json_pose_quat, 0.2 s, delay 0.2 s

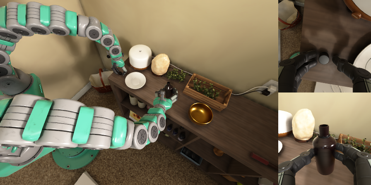R 811 -360 516, 81 50 -31, 58 -78 25, 39, tips 0 -28 145, 12 28 146, -12 28 146. L 673 3 396, 0 0 -100, 53 -85 0, 33, tips 0 26 146, 12 -24 147, -12 -24 147. Camera 487 -600 1127, 25 45 -86, 85 -53 -2
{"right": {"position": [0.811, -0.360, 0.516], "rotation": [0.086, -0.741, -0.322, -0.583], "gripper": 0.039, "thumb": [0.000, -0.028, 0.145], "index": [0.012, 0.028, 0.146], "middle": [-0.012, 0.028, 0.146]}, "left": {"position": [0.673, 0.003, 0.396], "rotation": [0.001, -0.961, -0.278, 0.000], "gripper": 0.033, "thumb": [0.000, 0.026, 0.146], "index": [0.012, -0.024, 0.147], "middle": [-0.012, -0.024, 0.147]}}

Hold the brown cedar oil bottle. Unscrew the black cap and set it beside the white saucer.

{"right": {"position": [0.846, -0.428, 0.519], "rotation": [0.034, -0.748, -0.299, -0.591], "gripper": 0.024, "thumb": [0.000, -0.004, 0.136], "index": [0.012, 0.008, 0.141], "middle": [-0.012, 0.006, 0.140]}, "left": {"position": [0.672, 0.004, 0.418], "rotation": [-0.003, -0.961, -0.278, -0.005], "gripper": 0.043, "thumb": [0.000, 0.031, 0.146], "index": [0.012, -0.029, 0.147], "middle": [-0.012, -0.029, 0.147]}}
